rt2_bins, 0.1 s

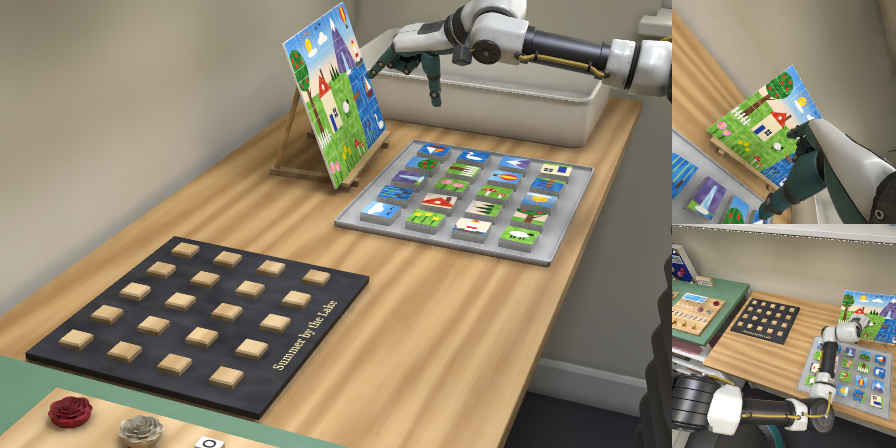R 522 -612 176, 22 -37 -90, 95 -13 28, 72, tips 15 -12 123, 16 106 124, 6 43 74, -10 40 66, -21 39 60. Base. Camera 349 1041 686, 15 -90 -42, -98 -18 3

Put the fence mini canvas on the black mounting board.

0 118 123 119 140 134 122 65 128 128 128 128 128 128 128 128 128 128 128 128 128 128 128 128 128 128
